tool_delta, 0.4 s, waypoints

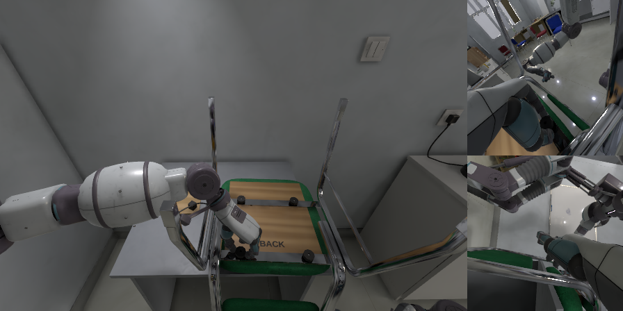R 320 703 213, -69 37 62, -72 -33 -61, 0, tips 83 118 98, 33 101 130, 7 105 137. L 21 560 306, 0 100 -1, -94 0 34, 13, tips 22 -35 153, 23 -81 154, 9 -55 87. Base. Head 0 35. Camera 1399, 0 58 81, 100 0 0

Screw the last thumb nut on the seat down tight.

Rt501500500i500500500m500500500 L500500500500500500487t496483496i504517496m500500500 B500500500
